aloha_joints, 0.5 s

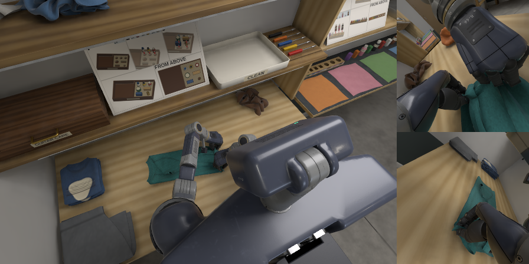R joints -1 -3 1 98 36 -87 -77, 348 -95 17, 0 0 -100, 21 98 0, 1, tips 15 38 125, 22 53 126, 4 54 125, -13 49 123, -28 49 110. L joints -23 40 -11 45 44 -74 -78, 466 -120 19, 0 0 -100, 20 98 0, 0, tips 15 -38 126, 21 -54 127, 1 -51 126, -13 -47 122, -27 -49 109. Torso joints 676. Base. Camera -21 196 1063, 50 -22 -84, -42 -91 -1
[-0.396, 0.696, -0.194, 0.794, 0.761, -1.299, -1.359, 0.00, 0.015, -0.038, 0.126, 0.021, -0.054, 0.127, 0.001, -0.051, 0.126, -0.013, -0.047, 0.122, -0.027, -0.049, 0.109, -0.021, -0.060, 0.018, 1.718, 0.634, -1.516, -1.347, 0.01, 0.015, 0.038, 0.125, 0.022, 0.053, 0.126, 0.004, 0.054, 0.125, -0.013, 0.049, 0.123, -0.028, 0.049, 0.110, 0.676, 0.000, 0.000, 0.000]

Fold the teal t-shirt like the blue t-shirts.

[-0.380, 0.687, -0.192, 0.825, 0.766, -1.329, -1.366, 0.00, 0.020, -0.080, 0.102, 0.018, -0.027, 0.114, 0.005, -0.037, 0.119, -0.013, -0.048, 0.122, -0.027, -0.049, 0.109, -0.029, -0.056, 0.009, 1.741, 0.629, -1.531, -1.316, 0.00, 0.020, 0.080, 0.103, 0.019, 0.029, 0.115, 0.005, 0.044, 0.120, -0.013, 0.048, 0.122, -0.028, 0.050, 0.110, 0.676, 0.000, 0.000, 0.000]
